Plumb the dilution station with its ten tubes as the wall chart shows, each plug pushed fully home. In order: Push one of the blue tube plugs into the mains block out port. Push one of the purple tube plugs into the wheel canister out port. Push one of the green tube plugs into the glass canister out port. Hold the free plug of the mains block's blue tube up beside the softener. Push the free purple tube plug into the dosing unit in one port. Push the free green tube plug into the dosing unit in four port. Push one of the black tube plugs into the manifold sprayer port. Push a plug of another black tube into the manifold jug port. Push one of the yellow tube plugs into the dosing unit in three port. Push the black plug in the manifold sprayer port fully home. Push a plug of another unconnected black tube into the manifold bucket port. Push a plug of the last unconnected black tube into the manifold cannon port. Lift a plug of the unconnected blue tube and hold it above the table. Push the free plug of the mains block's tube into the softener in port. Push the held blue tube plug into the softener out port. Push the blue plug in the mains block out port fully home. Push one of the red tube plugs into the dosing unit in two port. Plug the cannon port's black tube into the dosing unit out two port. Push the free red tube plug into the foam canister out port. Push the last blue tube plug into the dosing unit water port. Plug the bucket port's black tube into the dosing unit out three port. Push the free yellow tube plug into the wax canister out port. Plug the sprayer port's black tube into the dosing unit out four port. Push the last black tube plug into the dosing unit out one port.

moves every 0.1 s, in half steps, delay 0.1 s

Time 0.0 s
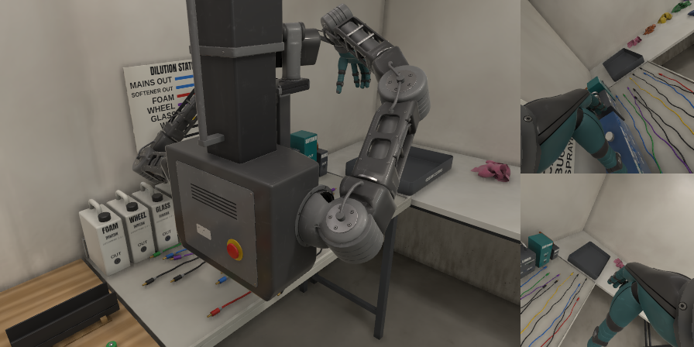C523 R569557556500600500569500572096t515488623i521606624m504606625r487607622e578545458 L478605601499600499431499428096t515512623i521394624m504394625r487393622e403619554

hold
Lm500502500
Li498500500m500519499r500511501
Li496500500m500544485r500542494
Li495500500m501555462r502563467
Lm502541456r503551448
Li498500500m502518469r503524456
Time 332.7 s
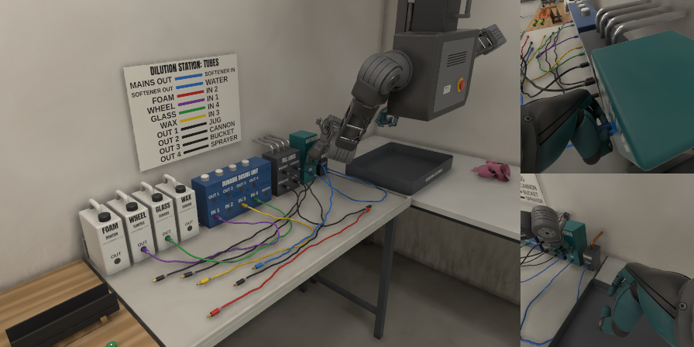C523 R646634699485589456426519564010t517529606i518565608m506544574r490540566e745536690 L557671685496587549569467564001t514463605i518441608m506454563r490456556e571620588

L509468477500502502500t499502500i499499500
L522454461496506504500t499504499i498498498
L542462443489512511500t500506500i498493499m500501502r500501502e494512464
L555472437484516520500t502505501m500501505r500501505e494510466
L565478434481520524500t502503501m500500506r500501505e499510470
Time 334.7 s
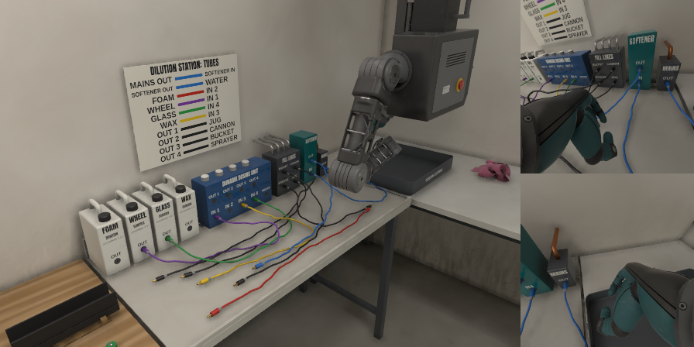C523 R619653699461587469484527595013t517527606i517567608m506544574r490540566e723568708 L599669624508592538598500479010t517471606i517435607m506456574r490460566e565620528

R453536495498536498500 L515548438500536500500
R455536495496536496500 L512554442500532500500
R453534497496538496500 L506560445500530498500
R453534497498538498500 L504562445500530498500e468468479
R453534495498536498500 L501552454500524500500e473476489
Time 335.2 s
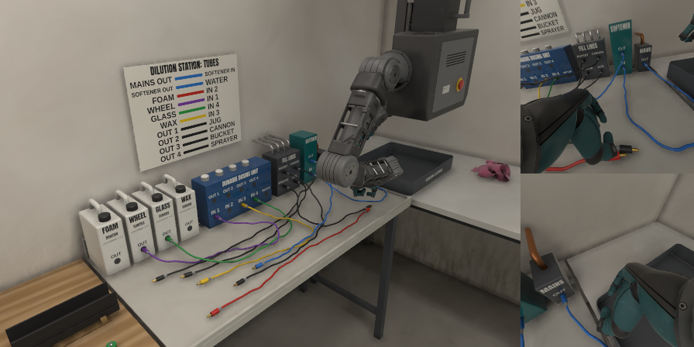C523 R606662699454586481518531594013t517527606i517567608m506544574r490540566e706584710 L603682608519592534586500450010t517471606i517435607m506456574r490460566e555610518

R453534497498536498500 L500538468500518500500
R454534499498536498500 L500520484
R453536497496538498500 L499506494
R451534495496538498500e441562456
R451534497498536496500e447570444
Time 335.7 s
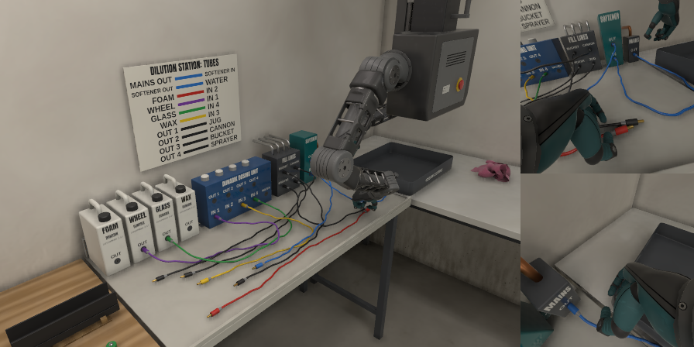C523 R595671699451587493545532583013t517527606i517567608m506544574r490540566e688598706 L603690600524592531579500438010t517471606i517435607m506456574r490460566e551607516

R457534497498530496500e453562441
R464530500498526498500e458546448
R470524503498522500500e467536453
R476520505500516500500e473530461
R486512502500508500500e485516476
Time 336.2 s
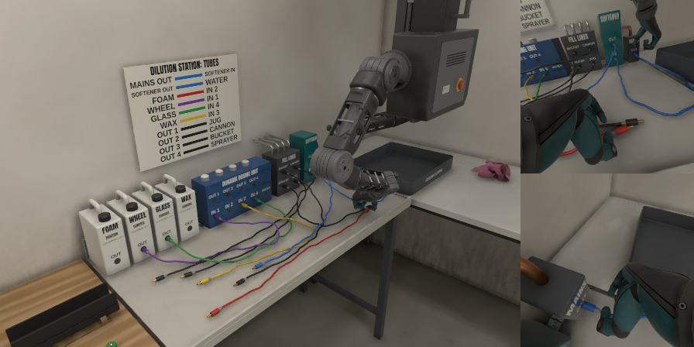C523 R583680699452588505569534564013t517527606i517567608m506544574r490540566e676612692 L603690600524592531579500439010t517471606i517435607m506456574r490460566e551607516

hold
hold
hold
hold
R494508503
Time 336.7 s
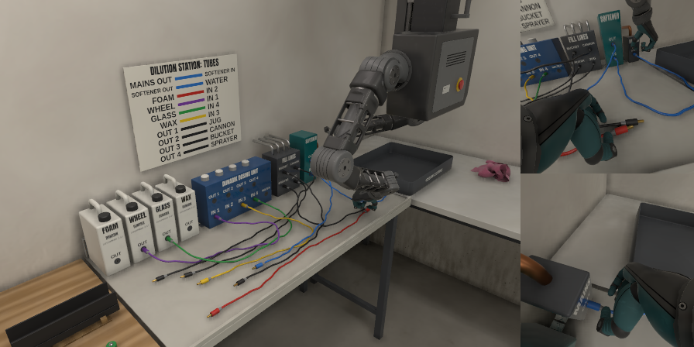C523 R581681699452588506571534562013t517527606i517567608m506544574r490540566e674614689 L604690600524592531579500439010t517471606i517435607m506456574r490460566e551607516

R489518505i500499500e490512483
R485524506e489518471
R486526504t500501500e488518469
R488524503502500500500e487512477
R488520503
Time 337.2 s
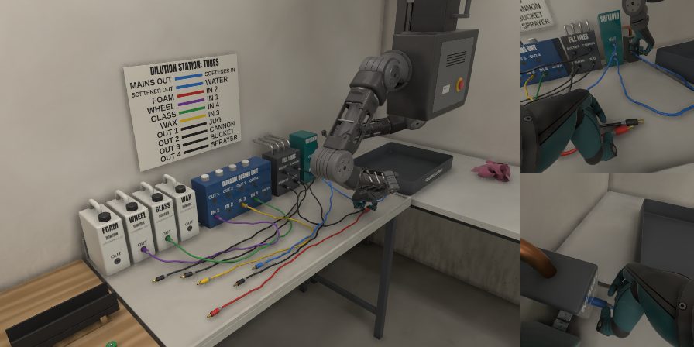C523 R578686701452588506571534562012t517528606i517566608m506544574r490540566e671617684 L603690600524592531579500439010t517471606i517435607m506456574r490460566e551607516

R494512503
hold
hold
R500500500t500504500i500495500
hold
Rt500504500i501495500
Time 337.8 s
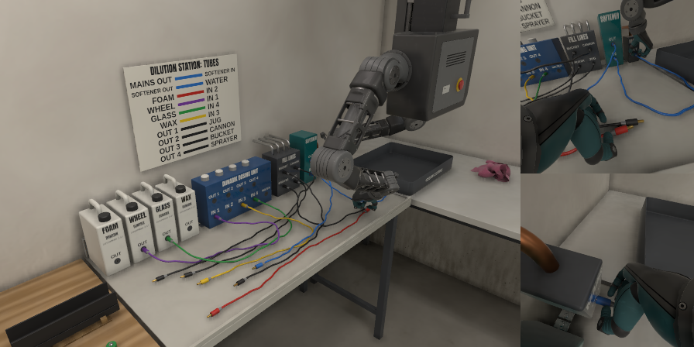C523 R577689701452588507571534562009t517530607i518563608m506544574r490540566e670618682 L604690600524592531579500439010t517471606i517435607m506456574r490460566e551607516

Rt500501500i501495500
Rt500497500i501495500
Ri500495500
Rt500500499i500499499
Rt501509496i501493495m500500499r500500499
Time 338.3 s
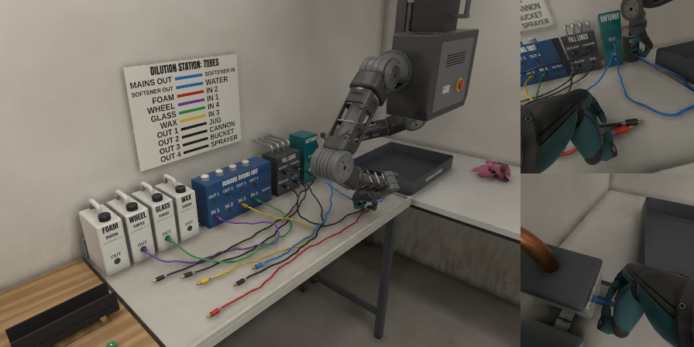C523 R577689701452588507571534562006t517529607i518557609m506544574r490540566e669618682 L604690600524592531579500439010t517471606i517435607m506456574r490460566e551607516

Rt502517492i503486490m500500497r500500497
Rt503521489i504482487
Rt502519490m500500497r500500497
Rt502520489i504480487m500500497r500500497
Rm500500497
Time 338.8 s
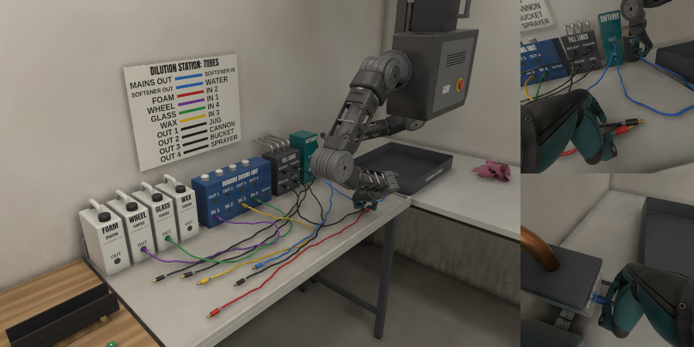C523 R577688701452588507571534562002t518534606i519557608m506544570r490540562e669618682 L603690600524592531579500439010t517471606i517435607m506456574r490460566e551607516

Ri504480486m500500497r500500497
Rt502518489i504482487m500500497r500501497
Rt503520488i505480485m500500497
Rm500500497r500501498
Rm500500497r500501498
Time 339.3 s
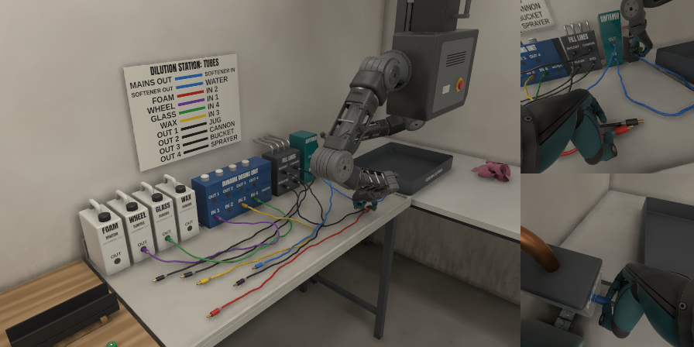C523 R577688701452588507571534562001t517534606i518556608m507544566r490541558e670618682 L603690600524592531579500439010t517471606i517435607m506456574r490460566e551607516

Rm500501498
hold
R499496506m500501499r500501499
R497490510
R494490515
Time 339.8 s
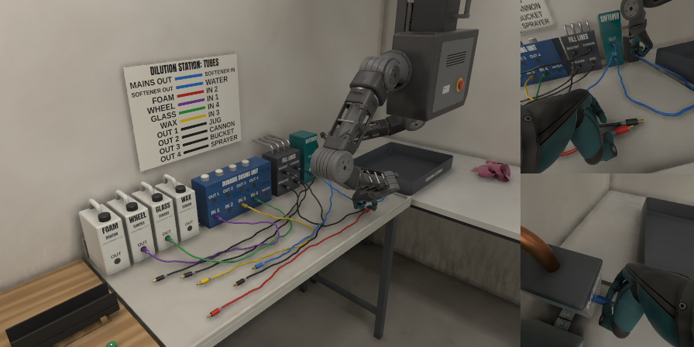C523 R577688701452588507571534562002t517534606i518556608m507545563r490542556e670618682 L604690600524592531579500439010t517471606i517435607m506456574r490460566e551607516

R488490517
R484490520
R482490520
R480488522
R479486525
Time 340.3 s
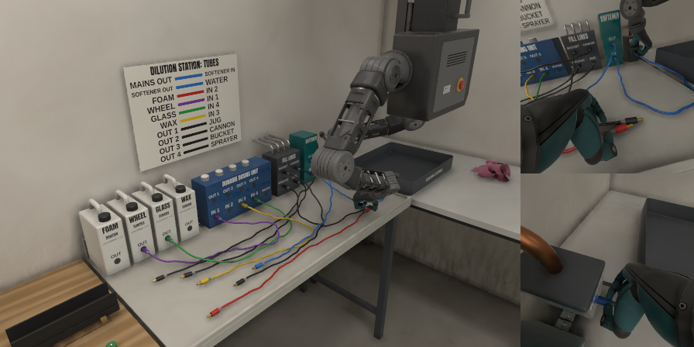C523 R576688702453588506571533562002t515534606i518556609m507545563r490543556e668617683 L604690600524592531579500439010t517471606i517435607m506456574r490460566e551607516

R479486525
hold
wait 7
R492492515t503510494i502489493
R501496508t501500500i500499500
R506494503t500498500i500502500
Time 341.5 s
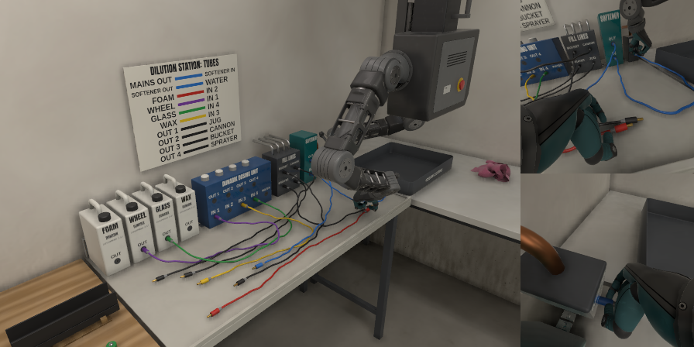C523 R576688702453588506571533562001t514535606i518557609m507545563r490543556e668617683 L604690600524592531579500439010t517471606i517435607m506456574r490460566e551607516

R512488501t500499500i500501500 L501502506500502500500
R524474495500498500500t500498499i500502499 L506508515500506500500
R535458488500496500500t500500499i500501500e543492521 L511514525502510498500
R543446487500486500500t501496500i499508499m500499504r500499504 L513522527502510498500
R547440487502474502500t502497500i499507499m500498507r500498506 L510528521502508498500
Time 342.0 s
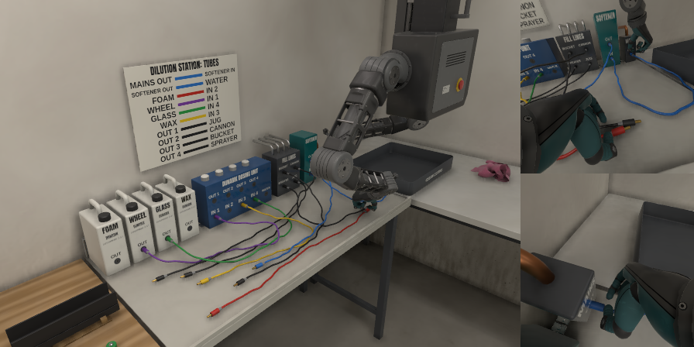C523 R581683701452588507570534563005t514532606i518559609m507545563r490543556e675617685 L605692603526592530576500435010t517471606i517435607m506456574r490460566e551608518

R553438486502466502500i499505499m500499508r500497507 L509526509500508498500
R555436486502464502500t502499500i500501500m500500506r500499505 L510518497500510500500
R553436488504462502500m500500505r500500504 L511508491500510500500
R553440490504462502500e575448540 L513504487500510500500
R553446492502462502500r500500502 L515502486500512500500
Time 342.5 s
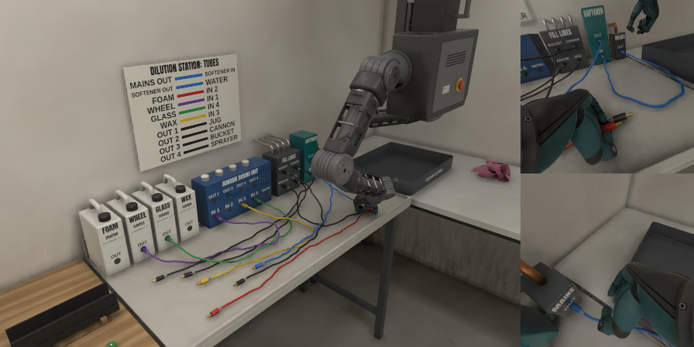C523 R595666697451587495549532581011t517529606i517565608m507544572r490540564e695609693 L607697605529591528571500429010t517471606i517435607m506456574r490460566e552610520

R552450496502462502500 L513504489500512500500
R550458498502462502500 L509512493500508500500i500501501
R548462501502462502500 L508518495500504500500t500496501i500505501
R549468505504462502500 L506518495i500499501
R549472505504462502500 L507512493
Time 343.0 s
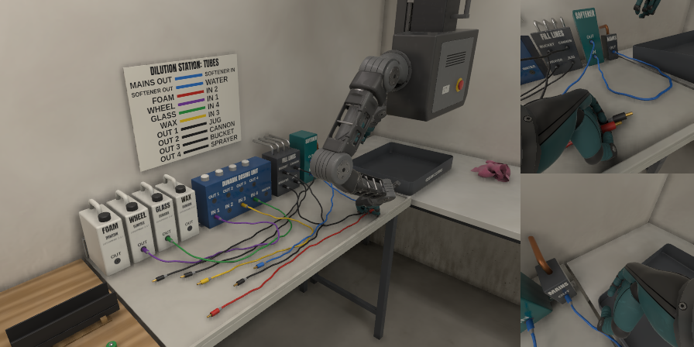C523 R608653695454587481517530594011t517529606i518565608m507543574r490540566e714592701 L609698603530591527565501424009t517470606i518436606m506456574r490460566e551610520

R549476505502464502500 L509500491t500501499i499498502
R545474507502464502500 L507486493t501498498i500504501m500500499r500500499
R545474509502462502500 L506468497t502490494i502512496m500500497r500500497e487488495
R545476509502462502500 L502454500t500498501i500503501m500500501r500501500
R543476509504462502500 L498456502t500500502i500502502r500500501
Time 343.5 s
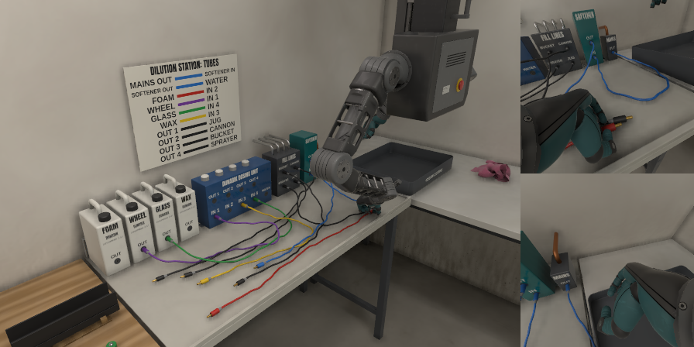C523 R621646696461587469484526595011t517529606i518565608m507543574r490540566e729570703 L611695602531591526564500424002t518464604i518440606m506456573r490460565e550609519

R545476507504462502500 L500468500t499503503i499501503
R545476507502462502500 L500484500t499500501i500504501
R545476507502462502500 Lt500498500i501505500
R545476507502462502500 Lt500496500i501505500
R545478507502462502500 Li500505500
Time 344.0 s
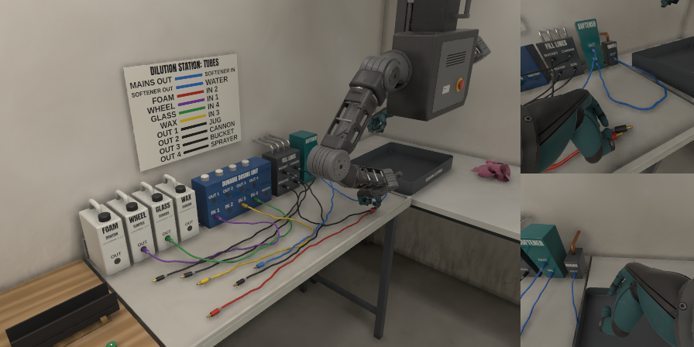C523 R633640698472588461452522585011t517529606i518565608m507543574r490540566e737547700 L610688602531591526565500424000t517463606i519444608m507456574r490460566e548606517

R541478507502464502500 L500500500t500497500i500503500
R537478506502468502500 Lt500496500i500502500
R531484505502474502500 Lt501497498i501504498m500500499
R521490504502482502500e482454500 Lt501494496i502508496m500500497r500500497
R508494501 Lt500498498i500504498
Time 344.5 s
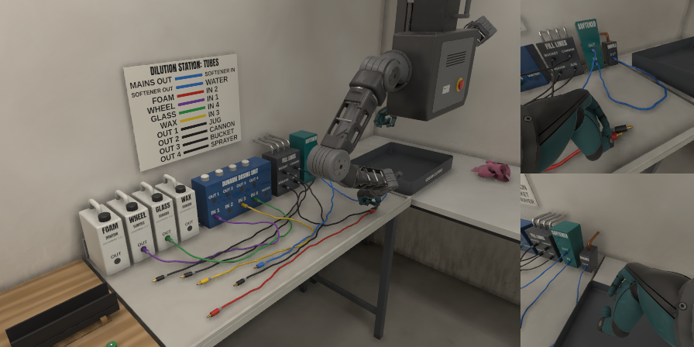C523 R644634699484589457428519567011t517529606i518565608m507543574r490540566e736527697 L610688602531591526565500424000t517459607i519448608m507456574r490460566e548606517

R502498500 Li499503498m500500497r500500497
Lt500498499m500500497r500500497
Li501502499m500500497
Lt501498499r500499498
hold
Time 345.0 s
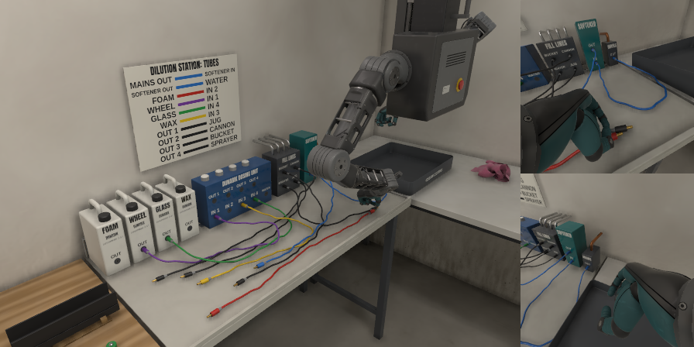C523 R645634699485589456426519564011t517529606i518565608m507543574r490540566e735524697 L610688602531591526565500424000t517460606i519449608m507456569r490460561e548606517

Lt500498499
hold
hold
R500500500500498500500 L507502507500494500500t500500499i500500499m500500501r500500502
L514506517500488500500t500503500i499495500m500500504r500501504
L519510522500484500500t500507500i499491500m500500506r500501505
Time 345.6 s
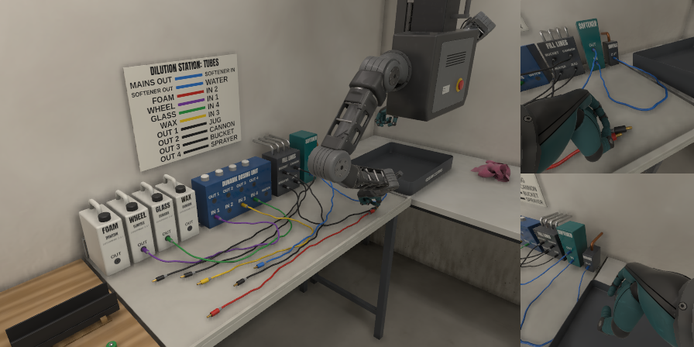C523 R645634699485589456425519564011t517529606i518565608m507543574r490540566e735524697 L611688603531591527566500425000t517460606i520449608m507456569r490459561e549607517

L519512524500482500500t500505500r500501504
L519512524498480500500t500507501i498492500
L519512524498480500500t500506500i498494500
L519514522500482500500t500505501e533526522
L514520517500486500500t500502500i500498500
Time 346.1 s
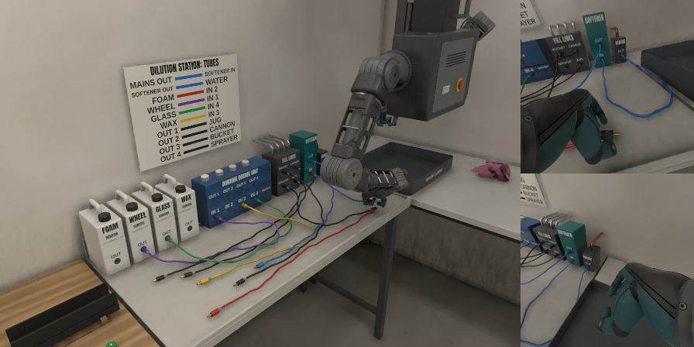C523 R645634699485589456425519564011t517529606i518565608m507543574r490540566e735523697 L616692610526592531578499438009t517470606i518436608m507456574r490460566e559615522

L507532511
L501538506
L487528513
L475512527
L465508532
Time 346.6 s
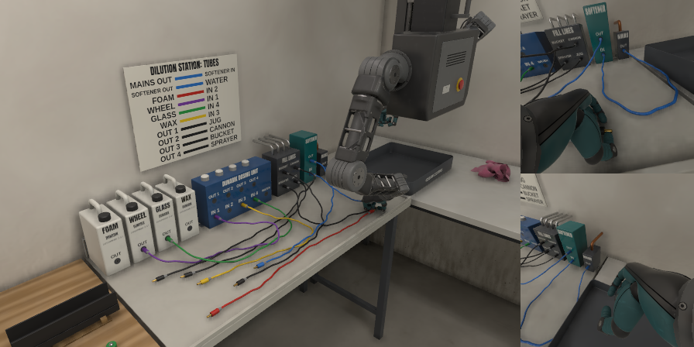C523 R645634699485589456425519564011t517529606i518565608m507543574r490540566e735524697 L616698614524592532581499441010t517471607i518435608m507457573r490460566e564619526

L464506534m499500502
L462502534e480500518
L465496530e478498517
L479478510
L496462484500502500500
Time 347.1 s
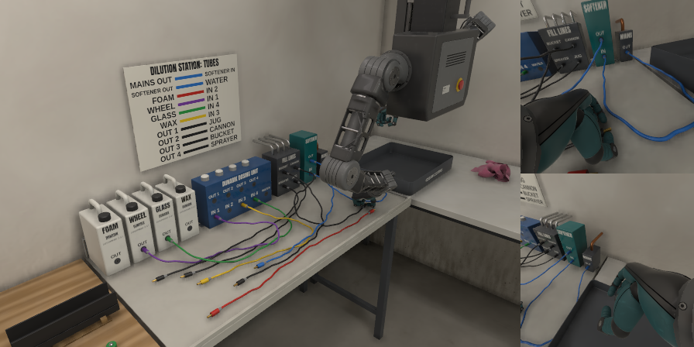C523 R645634699485589456425519564011t517529606i518565608m507543574r490540566e735524697 L607698622524592532581499441010t517471606i518435608m506457575r490460566e560619530

L501466454500510500500
L500480432502518500500
L497490418502524500500
L499494416500524500500e459448456
L498496432500520500500
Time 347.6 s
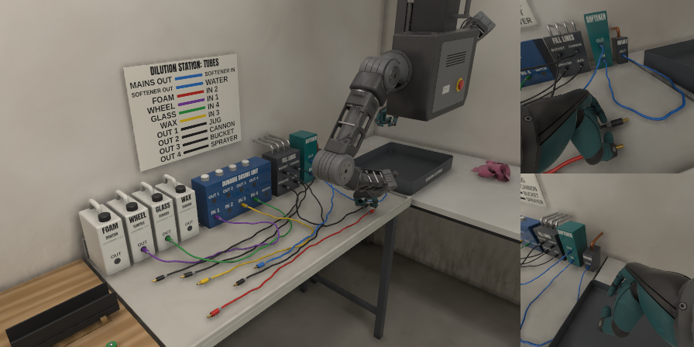C523 R645634699485589456425519564011t517529606i518565608m507543574r490540566e735523697 L607692609528591530574499433010t517471606i518435608m506457575r490460566e553611520

L499496452500514500500
L501500474500508500500
hold
hold
hold
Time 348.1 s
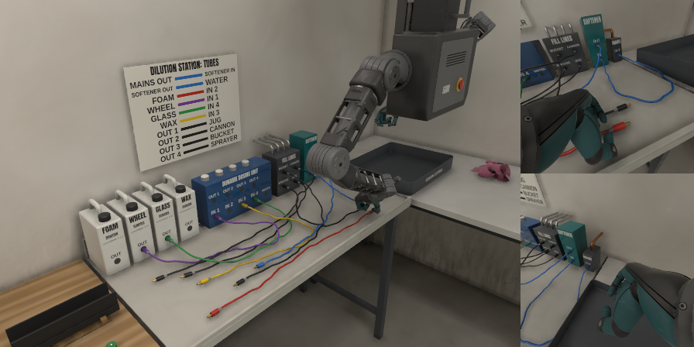C523 R645634699485589456425519564011t517529606i518565608m507543574r490540566e735524697 L607691597531592526566499425010t517471606i518435608m506457575r490460566e548604515

hold
L504508514
L509516527
L512526531
L511532523
L505534511
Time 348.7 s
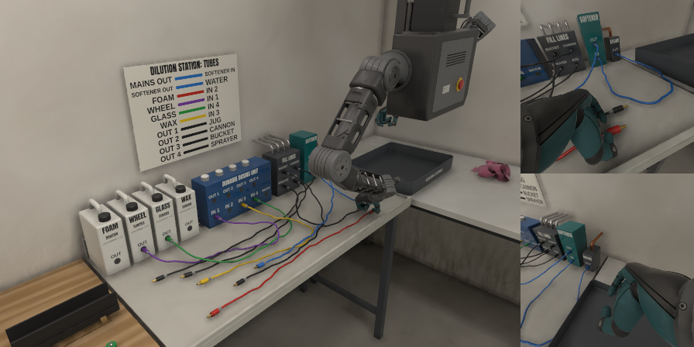C523 R645634699485589456425519564011t517529606i518565608m507543574r490540566e735524697 L609694602531591526566500425010t517471606i518435608m506457575r490460566e550607518

L502530504
L500518500
L498512498500500500500t500496501i500504501
Li500504501
L500512498i500504501
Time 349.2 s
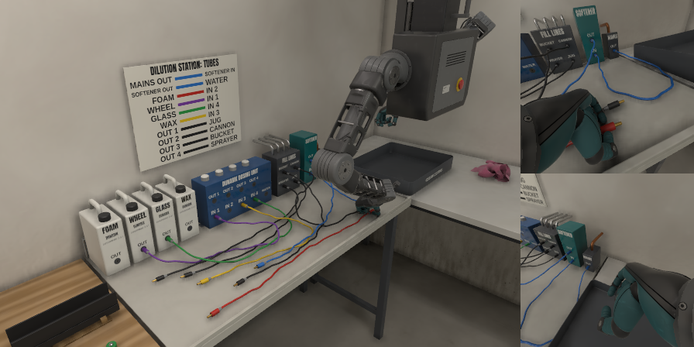C523 R645634699485589456425519564011t517529606i518565608m507543574r490540566e735524697 L610699603531591527566500425009t518470605i518436607m506457575r490460566e552610520

Lt499497501i500504501
Lt499503501i500504501
Li500504501
Lt499498499i500503499m500500499
Lt500488496i502509495m500500497r500500498
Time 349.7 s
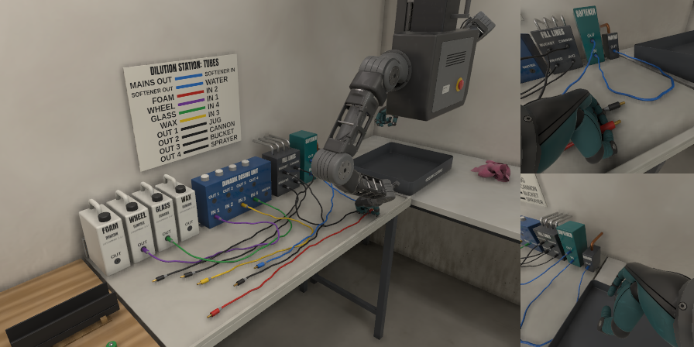C523 R645634699485589456425519564011t517529606i518565608m507543574r490540566e735524697 L609699604531591527566500425005t519469605i519441607m506457575r490460566e552610520

Lt501481491i503515490r500500497
Lt501481490i503517490m500500497
L498506498t502481491m501500497r500500497
L498488498m501500497r500500497e492496501
L496468498500498500500m500500497e485488496
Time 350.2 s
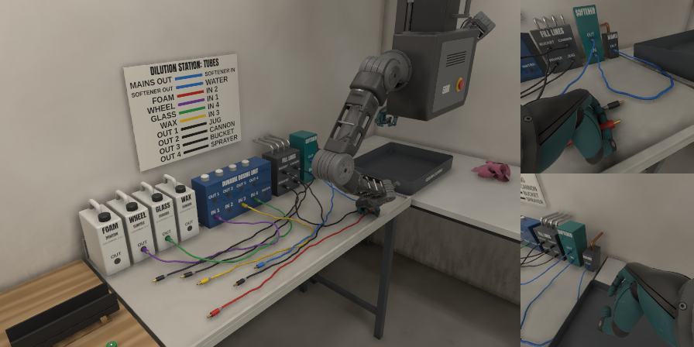C523 R645634699485589456425519564011t517529606i518565608m507543574r490540566e735524697 L610699603531591527566500425000t519465604i519443606m506456570r490460563e552610520

L492450501502494498500t502484491i503516490m500500497r500500497
L488442501506488497500t501488494i502513493m500500497
L476440503510480497500t500492497i501509496m500500497r500499497
L466442506513470494500t501492496m500500497r500499497
L460444506513466492500t501492496i502508495
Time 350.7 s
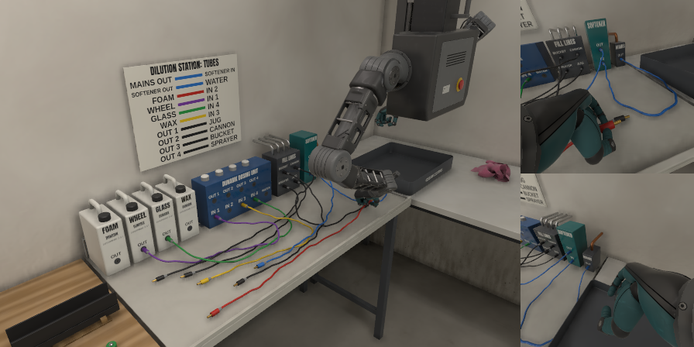C523 R645634699485589456425519564011t517529606i518565608m507543574r490540566e735523697 L607687604530590533572501431001t518465605i518442607m507456565r490460558e549606516

L460444506515464492500t501490495i502510494m500499498r500499499e494484483
L460444506515464494500t501491495r500499499
L460444506515464494500t501490495m500499499r500498499
L460444506515464494500t502488494i503512493
L460446506515464494500t502486493i503514492
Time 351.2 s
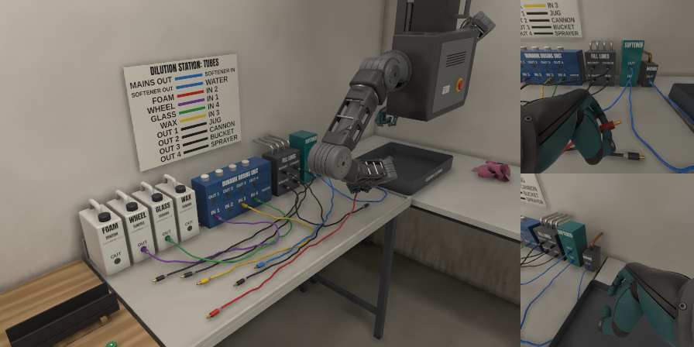C523 R645634699485589456425519564011t517529606i518565608m507543574r490540566e735523697 L596671607522582552591503458001t518465605i518442607m506455563r490458556e548601511

L456450503515464494500t502487493i503513492
L453452497516466496500t502486493
L449456490514466498500t501490495i502510495
L442460484514464498500t501491496i502509495e491484493
L435466479514464500500
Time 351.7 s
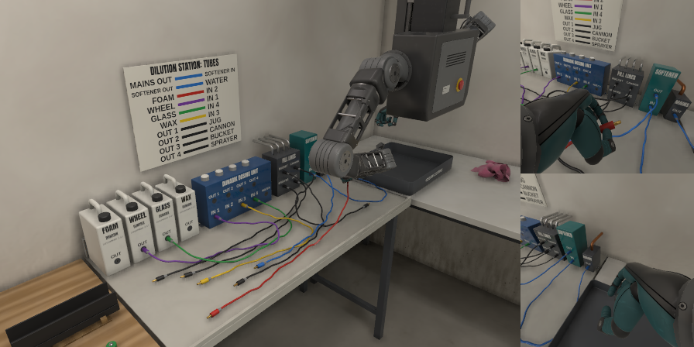C523 R645634699485589456425519564011t517529606i518565608m507543574r490540566e735523697 L583658607506574568599502489001t518465605i519443607m506455562r490457555e549598507

L431468474514464502500t502489494i502511493
L428474466514464502500t502490495i502510494
L428476464513464505500t501491495i502509495
L436480471511468505500
L449484478508474503500e523488471
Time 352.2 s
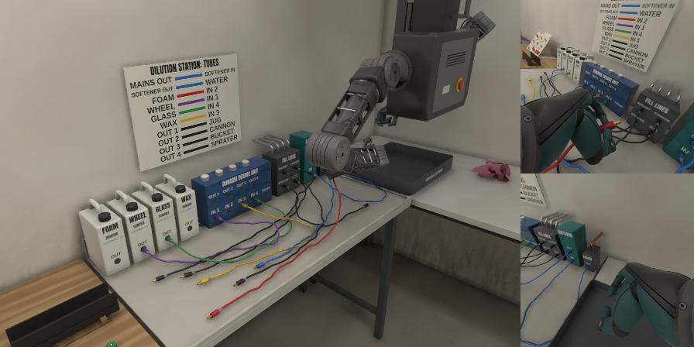C523 R645634699485589456425519564011t517529606i518565608m507543574r490540566e735523697 L563649600482564574597502522002t518465605i520442607m506455562r490457555e545591504

L455486479508478501500t501492496i501508495e553488452
L450488471506478501500t501491496i501509495e570486444
L438488469506474501500t501492496i501508495e573488448
L426492466504472502500t501491496i502509495e564488459
L417498463500474498500t501489495i502511494e539484473
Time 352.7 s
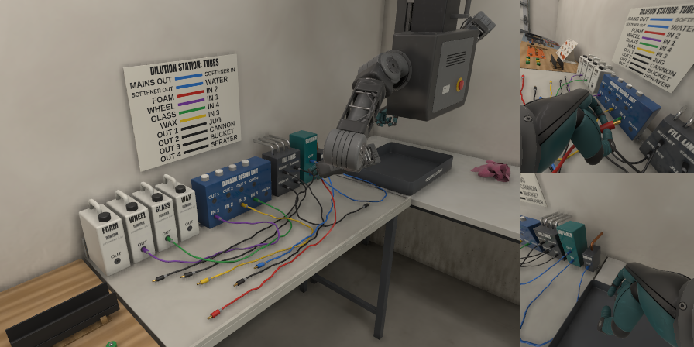C523 R645634699485589456425519564011t517529606i518565608m507543574r490540566e735523697 L550646594466559573591501541002t518465605i518442607m506455562r490457555e557587493

L411506462495476494500t502487493i503513492e508480485
L407514462489478491500t502485492i503514491
L405522462485482488500t502483490i503516489e488484497
L403528465480486486500t502481489i504517488e513498492
L405536462480488482500e534518496
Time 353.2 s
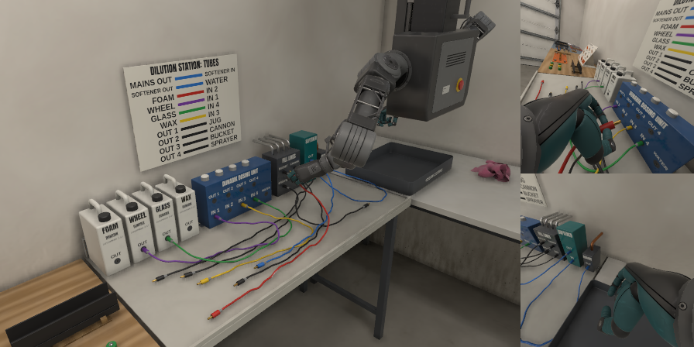C523 R645634699485589456425519564011t517529606i518565608m507543574r490540566e735523697 L525648584455565560579499561001t518465605i519443607m506455562r490457555e559582489

L405540464480488480500e539536504
L406544470482490480500t503482489e510536517
L412550484487492477500e473526527
L415556495493494475500e454522535
L418564505497494472500e452528542
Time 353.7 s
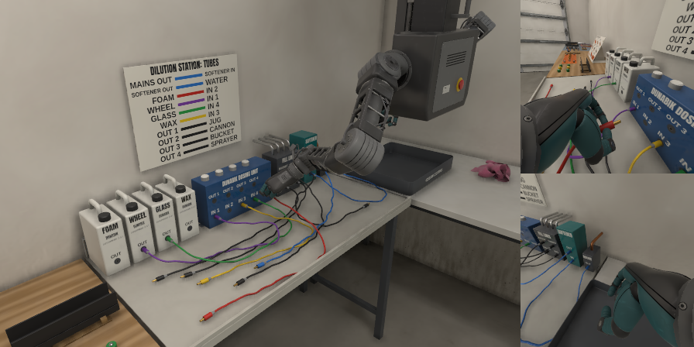C523 R645634699485589456425519564011t517529606i518565608m507543574r490540566e735524697 L500661576463582545573496568001t518465605i519443607m506455562r490457555e562589491

L425572514503496470500e455534549
L428578524506498467500
L433578530508498467500
L439570533509498471500
L449556534506500479500
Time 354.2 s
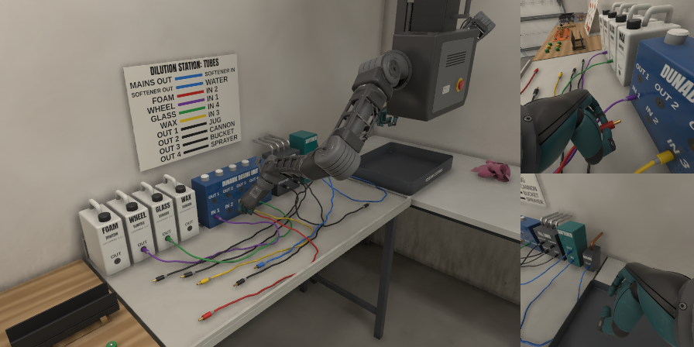C523 R645634699485589456425519564011t517529606i518565608m507543574r490540566e735523697 L481680580486588545567475570001t518464605i519442607m506455562r490457555e551599505

L461536531503500490500
L474520523502500496500
L487508511t502483490i504517489
Lt502487493i503513492
Lt501492496i502509495m500499499r499499499
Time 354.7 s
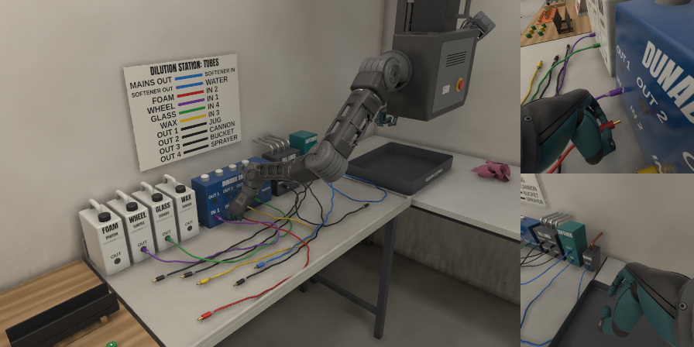C523 R645634699485589456425519564011t517529606i518565608m507543574r490540566e735523697 L472689587495588548563466569001t518464605i519442607m506455562r490457555e547605518

Lt501493497i502508496
hold
Lm500500501r500501501
hold
hold
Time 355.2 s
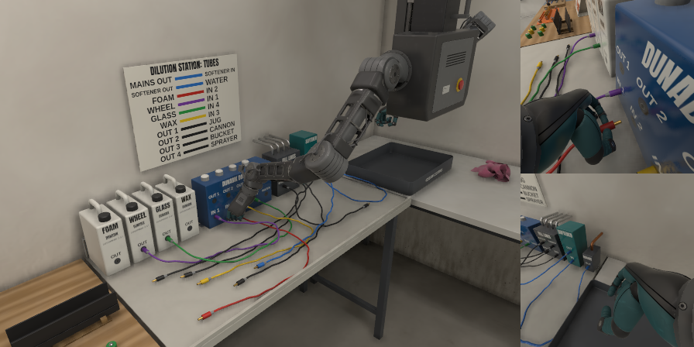C523 R645634699485589456425519564011t517529606i518565608m507543574r490540566e735523697 L472689587495588548563466569002t518465605i520442607m506454562r489456555e547605518

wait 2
L495502511500504500500
L490504519502506502500
L487504524502506502500
L488502517
L487500513
